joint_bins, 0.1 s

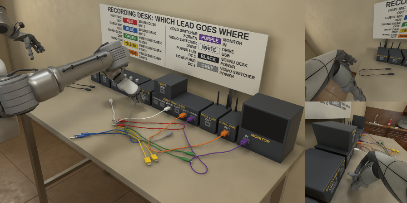R joints 95 21 -103 58 -106 90 -20, 742 -90 898, 41 -3 -91, -7 -100 0, 0, tips 18 39 122, 19 61 123, 7 49 67, -11 46 60. L joints 65 118 -64 123 -101 47 -95, 501 438 1093, 27 -32 -91, -77 -64 0, 104, tips 9 10 133, 25 -112 135, 6 -113 135, -11 -113 131. Torso joints 700. Base. Camera -237 -1087 1609, 65 61 -45, 68 -73 0

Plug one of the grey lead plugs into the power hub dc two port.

127 127 128 125 128 127 127 0 127 124 131 127 132 131 128 128 128 128 128 128 128 128 128 128 128 128 128 255 128 128 128 128 128 128 128 128 128 128 128 128 128 128 128 128
